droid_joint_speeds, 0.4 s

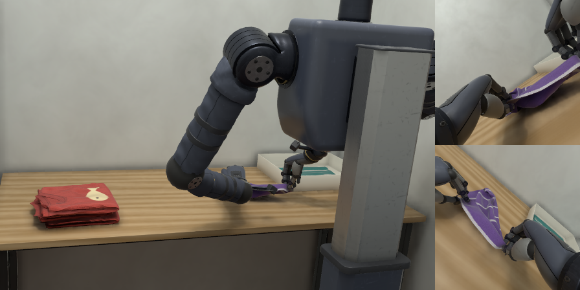R joints 61 42 -102 98 16 -43 85, 536 -143 62, 5 10 -99, 98 17 7, 0, tips 16 46 123, 21 59 125, 4 56 125, -12 54 122, -28 56 110. L joints 22 20 -66 76 -75 -41 118, 577 34 52, 71 -20 -68, -67 12 -73, 0, tips 15 -36 125, 22 -49 125, 3 -49 126, -12 -47 122, -28 -49 109. Torso joints 803. Base. Camera -979 650 610, 92 -32 -24, -31 -95 7

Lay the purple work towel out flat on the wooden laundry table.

[0.01, 0.00, 0.00, 0.00, 0.02, 0.00, -0.01, 1.00, 0.000, 0.000, 0.000, 0.000, 0.000, 0.000, 0.000, 0.000, 0.000, 0.000, 0.000, 0.000, 0.000, 0.000, 0.000, 0.00, 0.01, 0.01, 0.02, 0.02, 0.00, -0.02, 1.00, 0.000, 0.000, 0.000, 0.000, 0.000, 0.000, 0.001, 0.002, -0.003, 0.000, 0.000, 0.000, 0.000, 0.000, 0.000, 0.000, 0.000, 0.000, 0.000]
